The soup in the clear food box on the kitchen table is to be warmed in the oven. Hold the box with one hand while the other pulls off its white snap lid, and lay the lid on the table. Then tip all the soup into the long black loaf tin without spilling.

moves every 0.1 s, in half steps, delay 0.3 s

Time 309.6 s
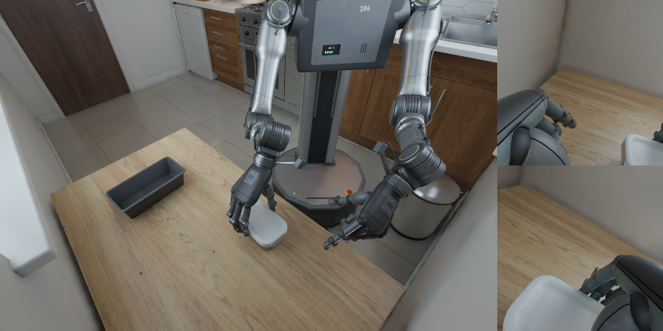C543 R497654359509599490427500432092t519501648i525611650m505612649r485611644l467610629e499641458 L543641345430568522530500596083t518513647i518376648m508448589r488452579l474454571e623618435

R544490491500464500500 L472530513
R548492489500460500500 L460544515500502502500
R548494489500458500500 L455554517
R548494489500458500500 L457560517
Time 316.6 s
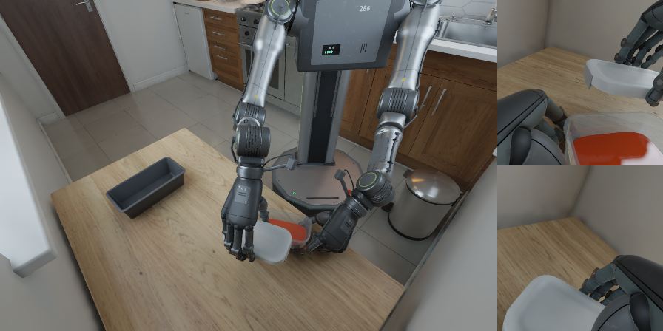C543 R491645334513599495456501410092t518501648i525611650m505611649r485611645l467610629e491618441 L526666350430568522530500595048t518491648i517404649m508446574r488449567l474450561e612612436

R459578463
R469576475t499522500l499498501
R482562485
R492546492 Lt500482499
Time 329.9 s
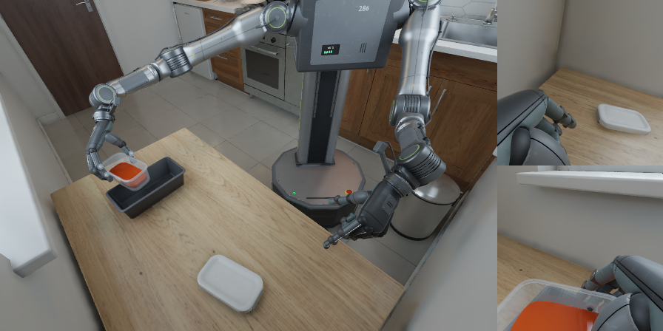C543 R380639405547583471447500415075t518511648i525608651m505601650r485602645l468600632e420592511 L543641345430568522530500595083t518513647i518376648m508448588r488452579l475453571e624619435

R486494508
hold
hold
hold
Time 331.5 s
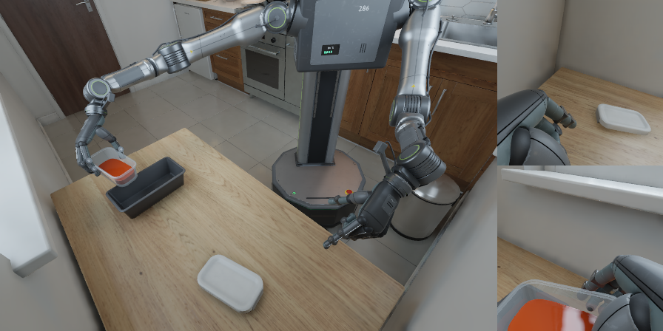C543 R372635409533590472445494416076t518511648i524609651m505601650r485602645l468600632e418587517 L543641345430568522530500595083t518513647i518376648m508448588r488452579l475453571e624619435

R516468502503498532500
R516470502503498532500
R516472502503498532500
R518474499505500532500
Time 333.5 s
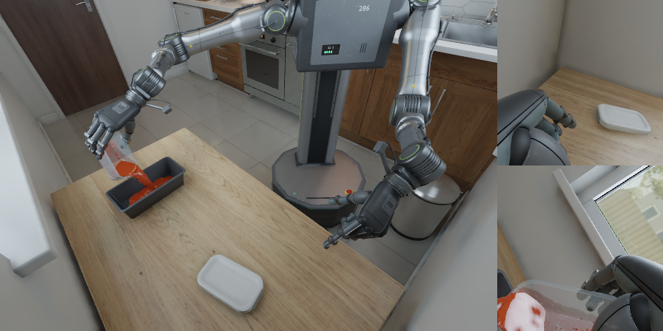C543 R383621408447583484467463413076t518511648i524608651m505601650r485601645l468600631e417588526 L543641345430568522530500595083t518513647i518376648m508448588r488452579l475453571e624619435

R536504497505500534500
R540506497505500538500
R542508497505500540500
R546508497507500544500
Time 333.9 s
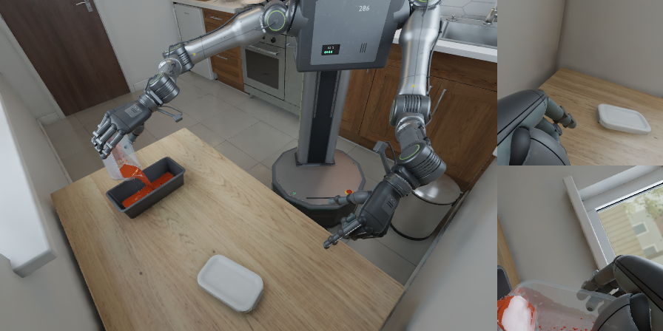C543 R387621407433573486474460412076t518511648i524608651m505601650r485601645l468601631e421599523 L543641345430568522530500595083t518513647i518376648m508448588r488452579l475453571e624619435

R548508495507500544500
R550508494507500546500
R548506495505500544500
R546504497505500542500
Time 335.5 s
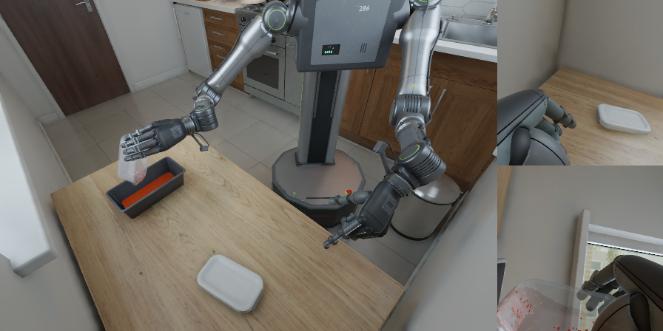C543 R403623405404525491498459409076t518511648i524609651m505600650r485601645l468601631e443636517 L543641345430568522530500595083t518513647i518376648m508448588r488452579l475453571e624619435

R502496502500500502500
hold
hold
hold
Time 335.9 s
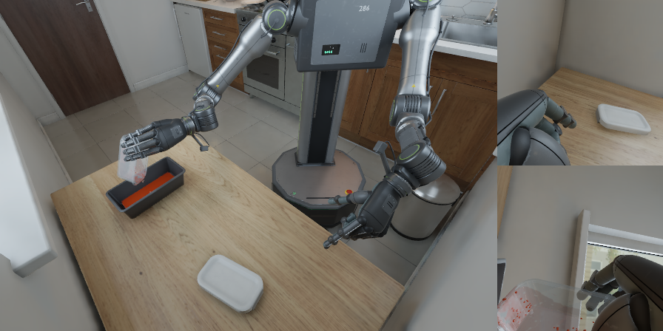C543 R403623405404525491498459409076t518511648i524609651m505601650r485601645l468601631e443636517 L543641345430568522530500595083t518513647i518376648m508448588r488452579l475453571e624619435

hold
R498496504500500496500
R494496504498500492500
R482494505497500482500
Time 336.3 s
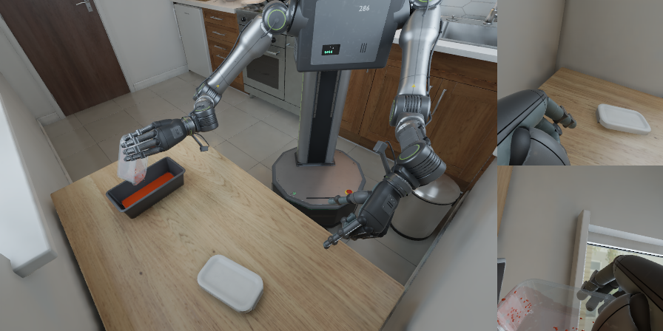C543 R403623405404525491499459409076t518511648i524609651m505600650r485601645l468601631e443636517 L543641345430568522530500595083t518513647i518376648m508448588r488452579l475453571e624619435

R472492505495500472500
R462490507495500464500
R456488507493500458500
R454486509493500454500
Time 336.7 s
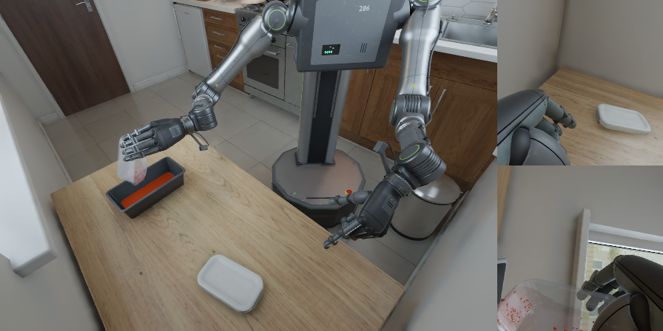C543 R401623405405530490496459409076t518511648i524609651m505600650r485601645l468601631e439631518 L543641345430568522530500595083t518513647i518376648m508448588r488452579l475453571e624619435

R454484509493500452500
R454482511492500450500
R454482509492500450500
R454482509492500450500
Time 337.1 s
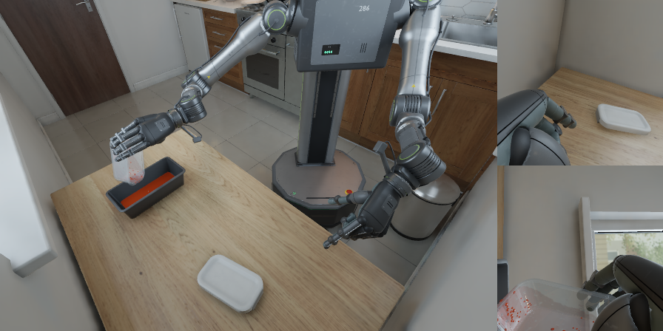C543 R394623406415551489487457411076t518511648i524609651m505600650r485601645l468601631e429616520 L543641345430568522530500595083t518513647i518376648m508448588r488452579l475453571e624619435

R454486509492500450500
R456488511492500450500
R458492509493500452500
R466494503493500452500
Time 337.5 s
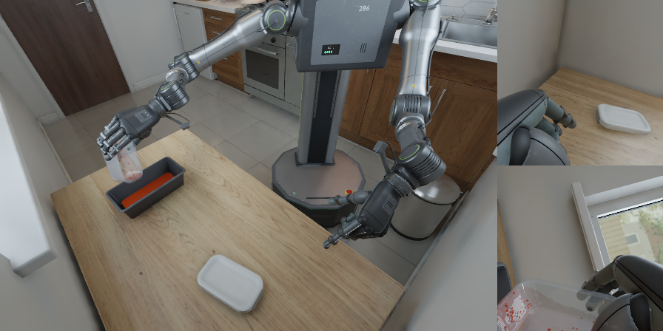C543 R387622407431572487475460412076t518511648i524609651m505600650r485601645l468601631e420598523 L543641345430568522530500595083t518513647i518376648m508448588r488452579l475453571e624619435

R478498493493500452500
R499504472491500452500
R522508449491500452500
R548514427491500452500
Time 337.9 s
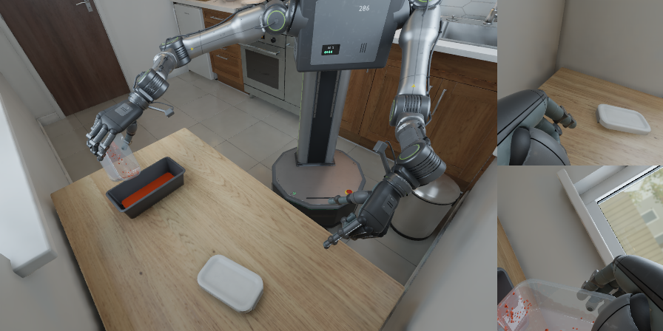C543 R382623407453587484465465413076t518511648i524609651m505600650r485601645l468601631e417585525 L543641345430568522530500595083t518513647i518376648m508448588r488452579l475453571e624619435

R565518410493500452500
R577520398493500452500
R581522394493500452500
R583522393493500454500
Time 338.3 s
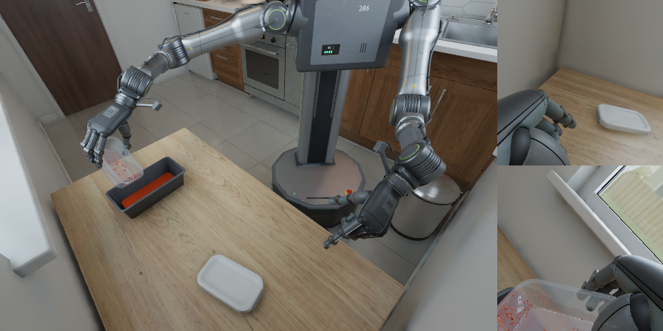C543 R386625399478595480456472415076t518511648i524609651m505600650r485601645l468602631e419591515 L543641345430568522530500595083t518513647i518376648m508448588r488452579l475453571e624619435

R583524393491500454500
R583524393491500454500t499525497l499502499
R583524393491500454500
R581526396493500454500
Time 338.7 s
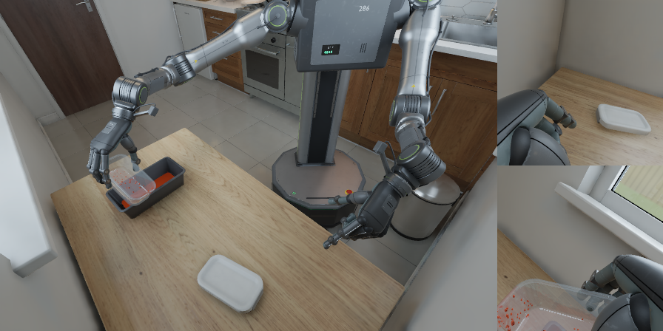C543 R399630381504597477449482416076t518511648i524609651m505601650r485601645l468602631e426601497 L543641345430568522530500595083t518513647i518376648m508448588r488452579l475453571e624619435

R579530400493500456500
R569540412493500460500
R556554428493502468500
R537572453495502480500
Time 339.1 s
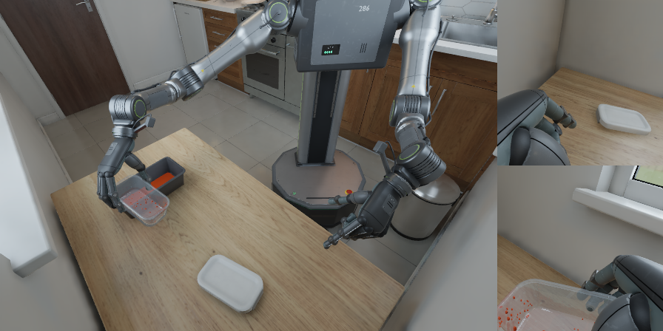C543 R413634364529592473446492416076t518511648i524609651m505600650r485601645l468599632e436606479 L543641345430568522530500595083t518513647i518376648m508448588r488452579l475453571e624619435

R521588475498502488500
R512590492
R506584500
R502566502
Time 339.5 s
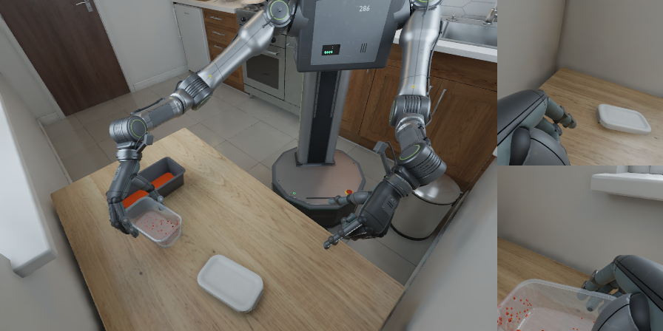C543 R422643352545584470445500416076t518511648i524609651m505600650r485601645l468599632e445608469 L543641345430568522530500595083t518513647i518376648m508448588r488452579l475453571e624619435

R502550504
R500530504
R502516504
hold
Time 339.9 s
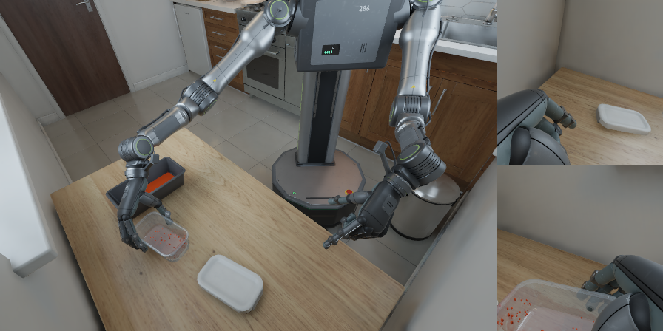C543 R423657351546583470445500416076t518511648i524609651m505600650r485601645l468599632e448612467 L543641345430568522530500595083t518513647i518376648m508448588r488452579l475453571e624619435

R504500504
hold
hold
hold
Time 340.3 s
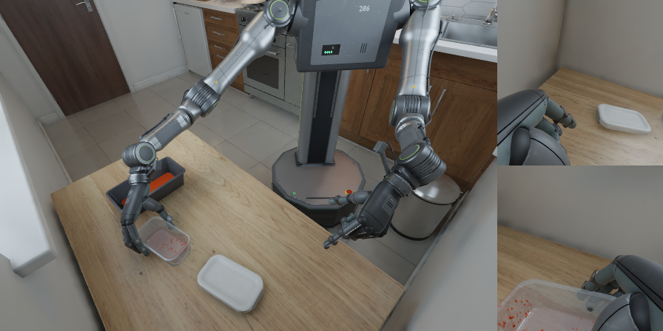C543 R423660351546584470445500417076t518511648i524609651m505600650r485601645l468599632e449612467 L543641345430568522530500595083t518513647i518376648m508448588r488452579l475453571e624619435

hold
R502498504t499514499i500497500m501489498r500499500
R500498504t500501500i500499500m500499500r500499500l500501500
Rt500499500i500501500m500501500r500501500
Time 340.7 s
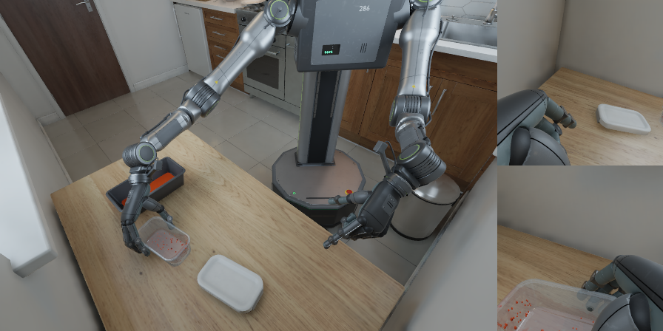C543 R423660351546584470445500417076t518511648i524609651m505600650r485601645l468599632e449613467 L543641345430568522530500595083t518513647i518376648m508448588r488452579l475453571e624619435

hold
Rt500501500i500501500m500501500r500502500l500502500
Rt500500501i500501500m500501500r500502500
Rt500497500i500500501m500504500r500505500l500504499
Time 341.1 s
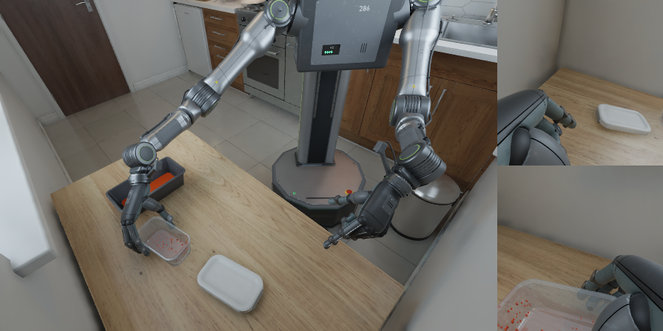C543 R423661351546584470445500417080t518508648i525610651m505602650r485602645l468600632e449612467 L543641345430568522530500595083t518513647i518376648m508448588r488452579l475453571e624619435

Rt500489500i500505500m500512500r500511500l499510497
R502490504t500484500i500508499m500514500r500514500l499512496
R500482506t500484499i500513496m500514499r500512499l499514494
R496466508t500489498m500511499r500510499l500509496
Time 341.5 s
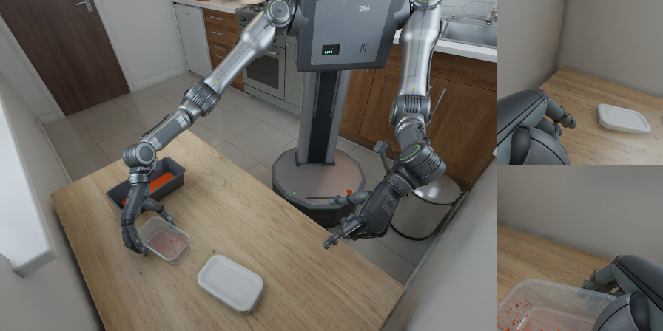C543 R422661351546584470445500417085t518506648i525612651m505605650r485606645l468602631e449612467 L543641345430568522530500595083t518513647i518376648m508448588r488452579l475453571e624619435

R492450510t500496499i500504499r500508500l500508496
R486432514m500504500l499507497
R482420517l498507497
R481406519l498507496
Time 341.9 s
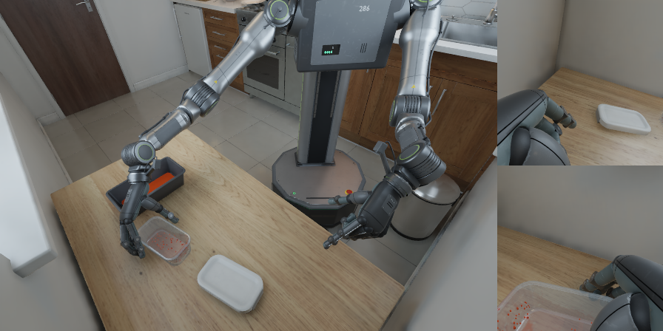C543 R422658351546584470445500417114t518488647i525621649m505622649r485621644l468614627e447612468 L543641345430568522530500595083t518513647i518376648m508448588r488452579l475453571e624619435

R481398519
R481394519
R481400519
R484420514
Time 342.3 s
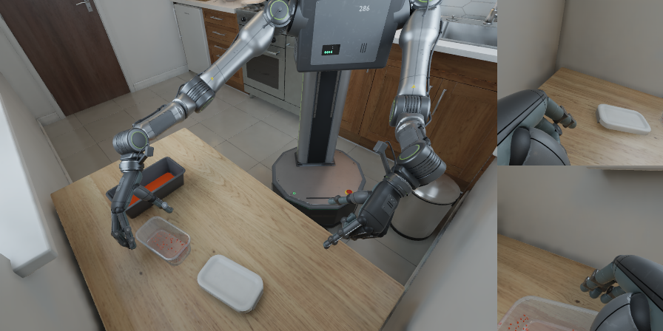C543 R419646354545584470445500417114t518487647i525624648m505625649r485625645l467621623e442607471 L543641345430568522530500595083t518513647i518376648m508448588r488452579l475453571e624619435

R490442510
R496466508
R500480504
hold
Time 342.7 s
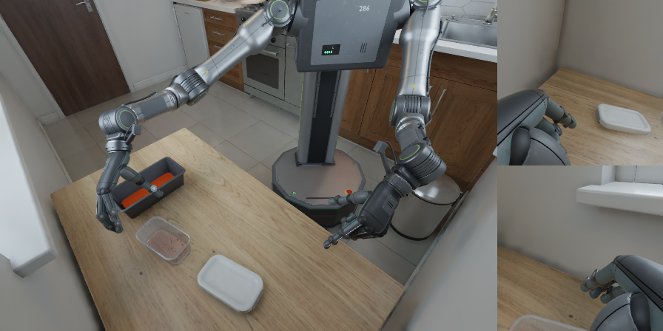C543 R415631356546584470445500417114t518487647i525624648m505625649r485625645l466623622e438601472 L543641345430568522530500595083t518513647i518376648m508448588r488452579l475453571e624619435

hold
R502496504
hold
hold
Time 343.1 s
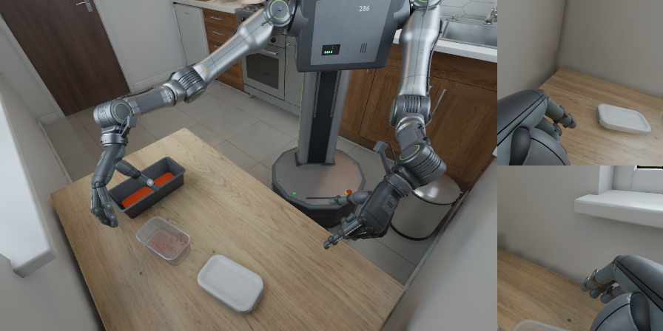C543 R415628356546584470445500417114t518487647i525624648m505625649r485625645l466623622e438600472 L543641345430568522530500595083t518513647i518376648m508448588r488452579l475453571e624619435

hold
hold
hold
hold
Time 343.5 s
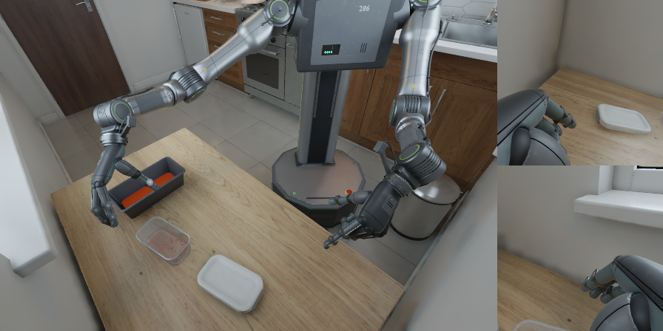C543 R415628356546584470445500417114t518487647i525624648m505625649r485625645l466623622e438600472 L543641345430568522530500595083t518513647i518376648m508448588r488452579l475453571e624619435

hold
hold
hold
hold
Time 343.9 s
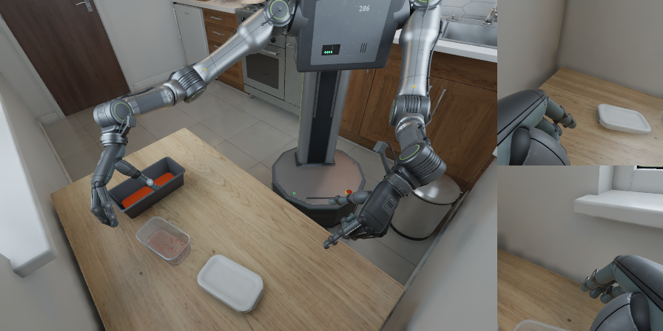C543 R415628356546584470445500417114t518487647i525624648m505625649r485625645l466623622e438600472 L543641345430568522530500595083t518513647i518376648m508448588r488452579l475453571e624619435

hold
hold
hold
hold
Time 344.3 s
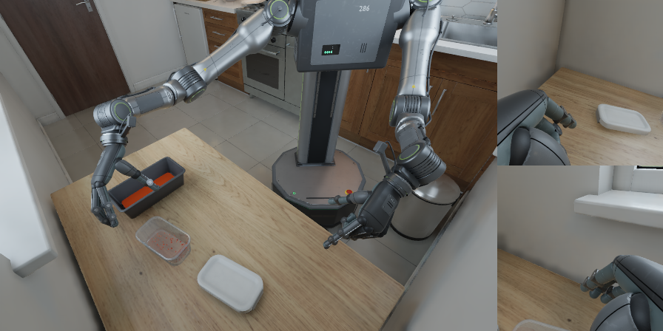C543 R415628356546584470445500417114t518487647i525624648m505625649r485625645l466623622e438600472 L543641345430568522530500595083t518513647i518376648m508448588r488452579l475453571e624619435

hold
hold
hold
hold
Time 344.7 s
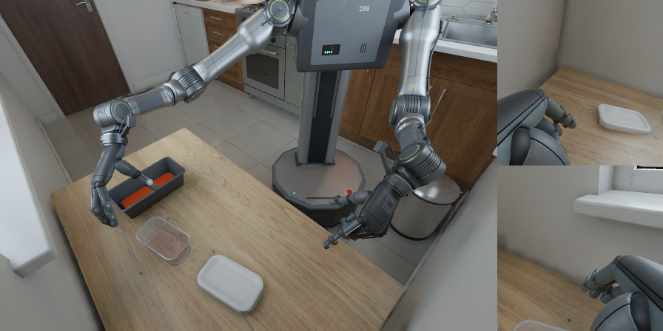C543 R415628356546584470445500417114t518487647i525624648m505625649r485625645l466623622e438600472 L543641345430568522530500595083t518513647i518376648m508448588r488452579l475453571e624619435

hold
hold
hold
hold
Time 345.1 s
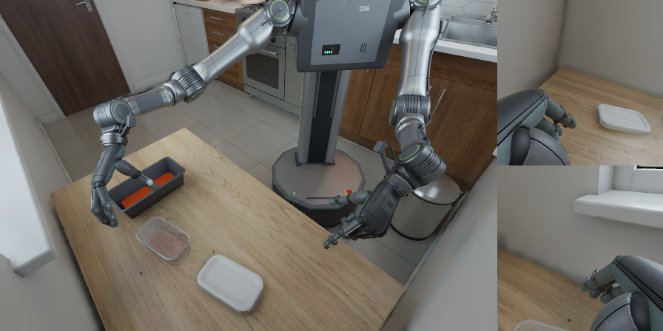C543 R415628356546584470445500417114t518487647i525624648m505625649r485625645l466623622e438600472 L543641345430568522530500595083t518513647i518376648m508448588r488452579l475453571e624619435

done
